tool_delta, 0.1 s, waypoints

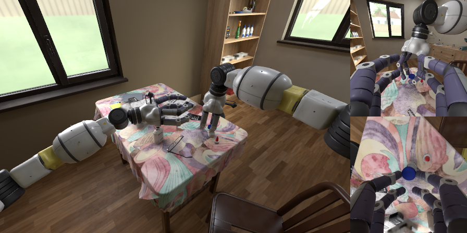R 192 581 750, -7 98 16, -25 14 -96, 40, tips 30 -32 234, 29 34 234, -29 23 232, -29 -23 231. L 54 434 712, 94 0 33, 33 0 -94, 56, tips 29 41 235, 29 -41 235, -29 -41 235, -29 41 235. Camera 661, 0 57 82, 100 0 0

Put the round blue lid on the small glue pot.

R486503508501500503486t500507498i500489497m500500500r500500500 L500500500t500500500i500500501m500500501r500500501
